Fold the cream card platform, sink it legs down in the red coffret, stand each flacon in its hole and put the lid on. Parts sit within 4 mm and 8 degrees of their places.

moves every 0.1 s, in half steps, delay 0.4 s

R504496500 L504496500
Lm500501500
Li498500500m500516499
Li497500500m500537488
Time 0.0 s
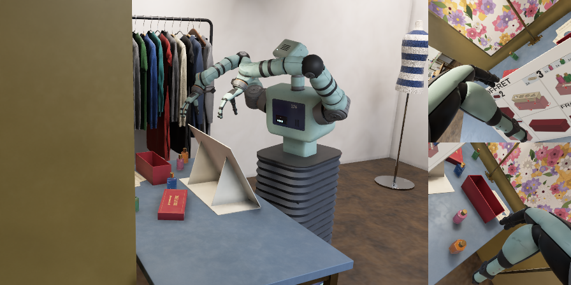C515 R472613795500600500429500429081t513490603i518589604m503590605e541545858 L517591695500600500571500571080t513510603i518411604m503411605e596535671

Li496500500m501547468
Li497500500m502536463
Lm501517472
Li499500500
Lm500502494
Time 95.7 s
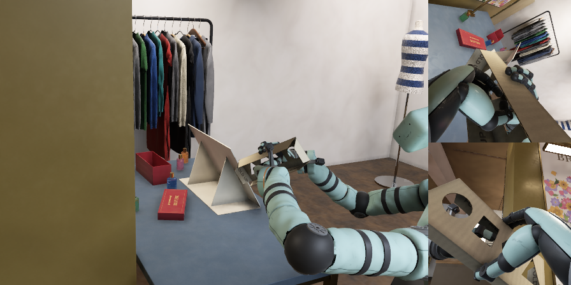C515 R544594546450524417442419512073t512493603i518579605m504579606e634647597 L546594548555483581567451444003t515473591i515451592m505463553e548597427

Lt500495498i501506497
Lt500498499i500502499
Ri499478500m500494500 Lt500501500i500499500
hold
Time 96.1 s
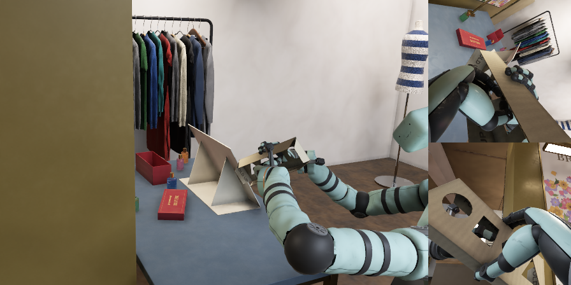C515 R544594546450524417442420512073t512493603i518579605m504578606e634647597 L546594548555483581567451444003t515473591i515451592m505463553e548597427

Lt500503500i500498500
Lt500503500i500497500
Lt499504500i499494500m500500502
Lt499502500m500500505
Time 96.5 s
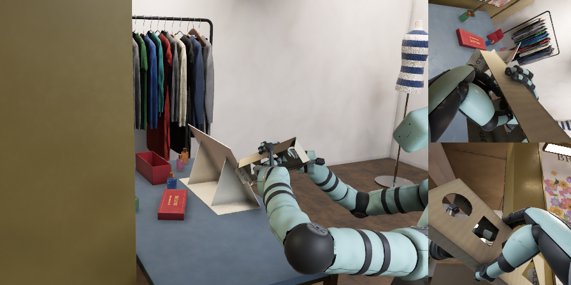C515 R544594546450524417442420512073t512493603i518579605m504578606e634647597 L546594548555483581567451444003t515473591i515451592m505463553e548597427

Lt500501500m500501506
Rt502524502m500495500 Lm500501506
Lm500500504
Lm500500503
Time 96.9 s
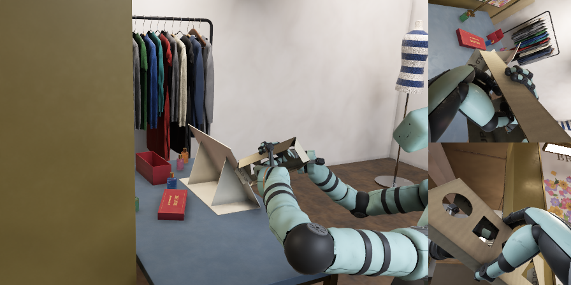C515 R544594546450524417442420512072t512493603i518579605m504577606e634647597 L546594548555483581567451444008t515476590i515448592m505463554e548597427

L502496498
L495498487
L486502475
L479506464
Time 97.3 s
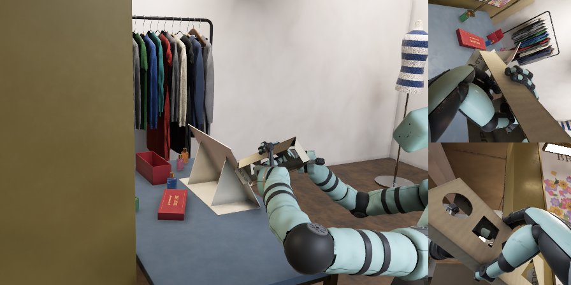C515 R544594546450524417442420512072t513493603i518579605m504577606e634647597 L546594548555483581567451444010t515477590i514444592m505464561e548597427

L476506460
Rt501523502 L470506453
L467508447
L472506453
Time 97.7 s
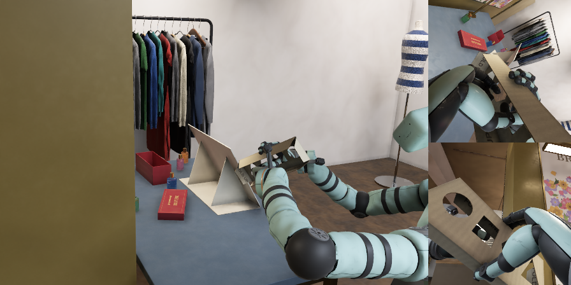C515 R544594546450524417442420512072t513493603i518579605m504577606e634647597 L544594545555483582567451444010t515477590i514444592m505464562e549599424

L481504468
L492502483e500522496
hold
hold
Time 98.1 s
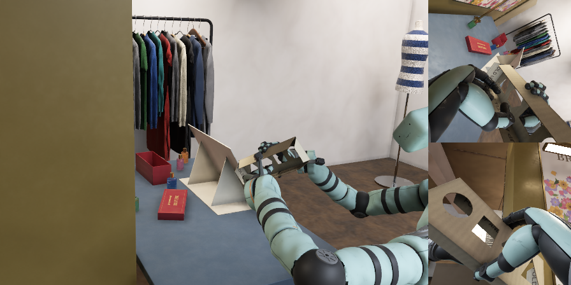C515 R544594546450524417442420512072t513493603i518579605m504577606e634647597 L537597535555483582567451444010t515477590i514444592m505464562e552605416

hold
Rt500522502 L490500481e500522498
L476504460e505536490
L476506454497504506500e507538487
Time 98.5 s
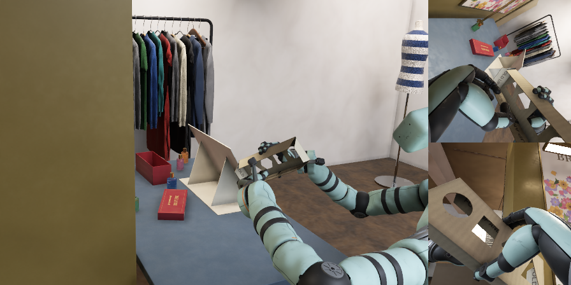C515 R544594546450524417442420512072t513493603i518579605m504577606e634647597 L534598530555483582567451444010t515477590i514444592m505464562e553609413

R506496503 L486504458495508514500e502532496
R516490520 L502498480492512521500e495522508
R530484541 L518492502487514527500e488506519
R542480564 L527488511487516531500
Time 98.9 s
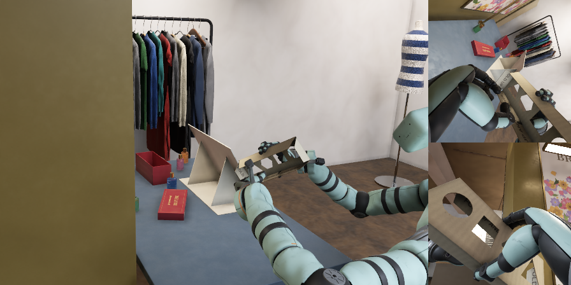C515 R544594546450524417442420512072t513493603i518579605m504577606e634647597 L531598526555483582567451444010t515477590i514444592m505464562e554612411

R549474577 L527490509487516531500
R546476563504496496500 L524492504487514529500
R535482535509492491500 L522490500487514529500
R511492491514488483500 L518490496485514531500
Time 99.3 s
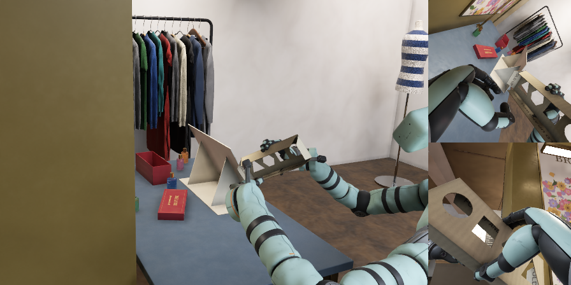C515 R547593550450524417442420512072t512493603i518579605m504577606e637646600 L531599521563497577569457442010t515477590i514444592m505464562e554615412

R490502455518484480500 L517490494485512531500
R484508440520486476500 L515490491487512529500
R484510440523488474500 L511490489487512529500
R487512447524490476500 L509488487485512531500
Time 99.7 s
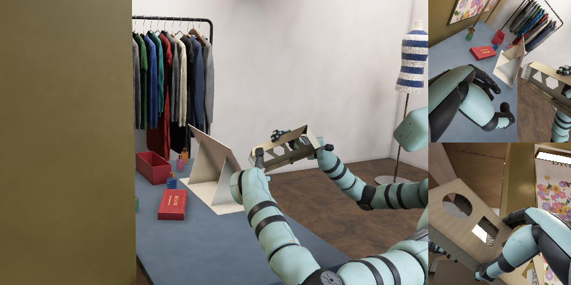C515 R556589563453528416439421507072t512493603i518578605m504577606e644643608 L536599522570520569571467438010t515477590i514444592m505464562e552612415

R488514453524492476500 L509488485485512531500
R490514461525496474500 L508488483485512531500
R491514467527500474500 L504486478485510531500
R492514475528502477500 L502486474485510531500
